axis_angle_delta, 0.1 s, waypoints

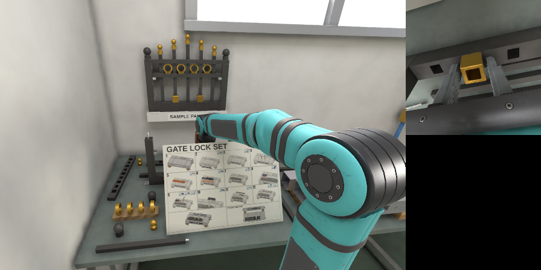R 602 -68 69, 10 -4 -99, 34 94 0, 38. Base. Camera -70 323 615, 78 -44 -44, -47 -88 3

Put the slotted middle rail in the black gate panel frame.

position: -0.1 0.1 0.8; rotation: 0.36 -0.93 -0.05 0.1
